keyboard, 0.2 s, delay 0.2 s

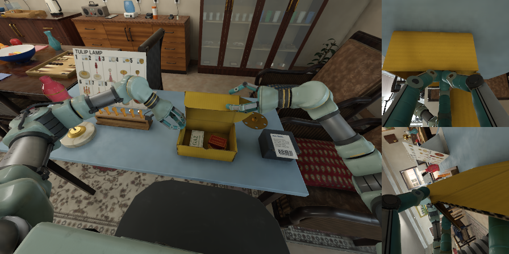R 158 332 434, -88 34 34, -3 67 -74, 59, tips 0 -37 147, 33 15 146, -33 21 147. L -42 452 426, 65 76 -5, -30 31 90, 0, tips 0 0 143, 3 -8 146, -7 -6 147. Base. Head 9 47. Camera 544, 0 74 67, 100 0 0

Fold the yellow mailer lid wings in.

R> d8 r23 s1 k1 q5 j1 z3 index 0 1 1 middle 0 -1 0 L> z44
